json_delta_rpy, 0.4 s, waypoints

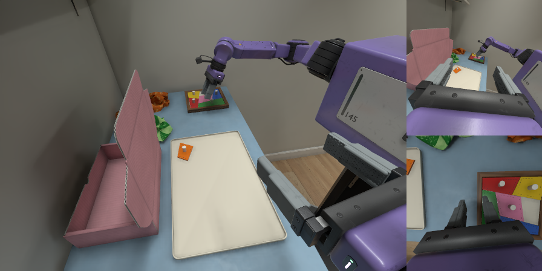R 398 -538 96, 44 2 -90, 5 -100 0, 38. L 447 107 335, 5 -100 -8, -100 -5 5, 94. Base. Camera 602 233 516, -17 -74 -65, -96 27 -6

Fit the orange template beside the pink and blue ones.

{"right": {"position": {"x": 57.1, "y": 81.9, "z": 0.9}, "rotation": {"roll": 0.1, "pitch": -1.4, "yaw": 28.0}}, "left": {"position": {"x": 0.1, "y": 0.2, "z": -0.1}}}
